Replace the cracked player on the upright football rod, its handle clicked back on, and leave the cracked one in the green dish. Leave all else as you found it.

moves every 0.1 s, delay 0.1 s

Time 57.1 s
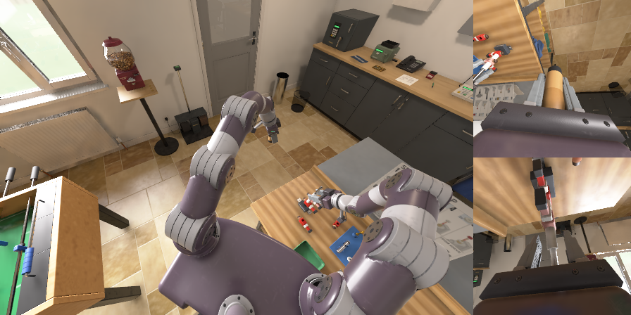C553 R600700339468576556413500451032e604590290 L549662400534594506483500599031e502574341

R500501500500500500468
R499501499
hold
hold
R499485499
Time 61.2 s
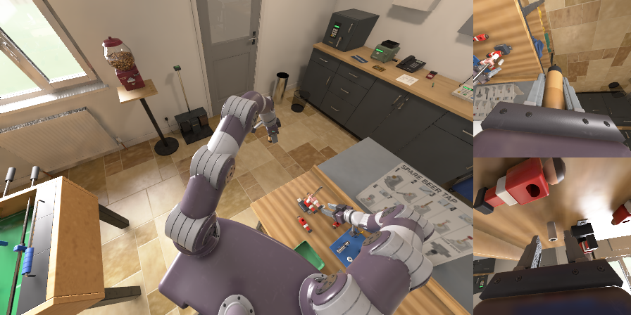C553 R627725328469577555413500451046e621615277 L549662400534594506483500599031e502574341

R500454477496499498500
R489453486496500498500
R477456495495499498500
R465465505495499498500
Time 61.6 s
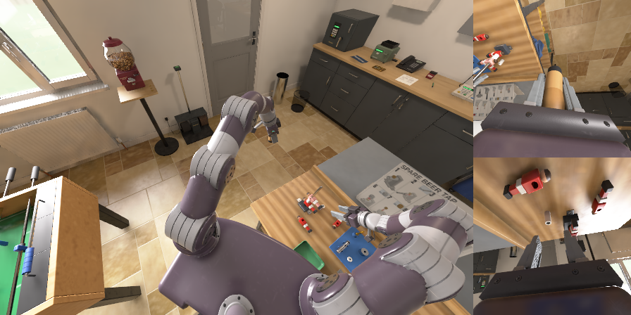C553 R626706320473581551412501452046e618592276 L549662400534594506483500599031e502574341

R459475514496499498500
R457489520496499498500
R460503523496499499500
R471516521497500499500
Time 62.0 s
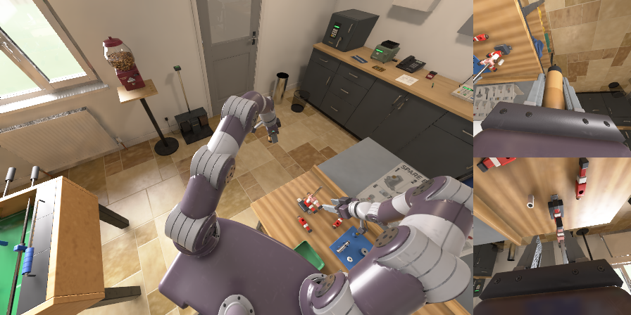C553 R610698327475585546413501451046e606584286 L549662400534594506483500599031e502574341

R483523517
R491521511
R495515506
R497508503
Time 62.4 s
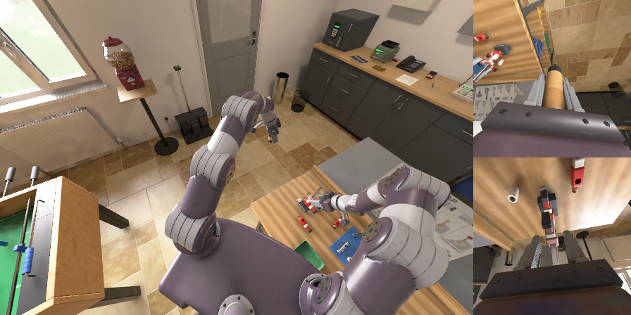C553 R603707333476587544413500451046e603592291 L549662400534594506483500599031e502574340

R498503501500500500460
R499501500500500500460
R499500499500500500460
R499500499500500500477
